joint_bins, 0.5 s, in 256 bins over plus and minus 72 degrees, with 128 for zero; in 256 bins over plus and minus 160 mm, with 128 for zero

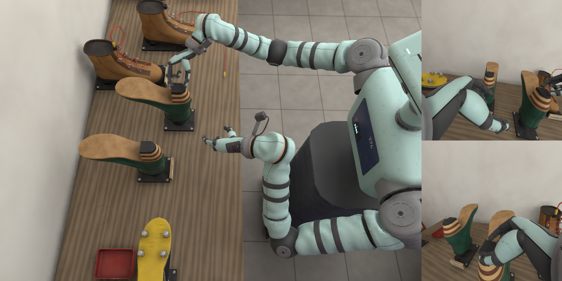R joints 56 37 1 80 94 -88 61, 654 -204 252, 0 78 -62, 100 -1 -1, 17, tips 13 18 105, 13 60 106, 6 36 62. L joints 59 19 -30 120 53 -116 142, 531 -20 273, 35 -70 -62, -90 -44 0, 38, tips 12 -4 105, 13 -74 105, 5 -37 63. Torso joints 211. Camera 542 336 1052, 0 -39 -92, -100 -1 0

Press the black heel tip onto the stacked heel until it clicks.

128 128 128 128 128 128 128 28 128 129 128 128 125 128 127 128 128 128 128 128 128 128 128 128 122 128 128 128 128 128 128 128 128 128 128
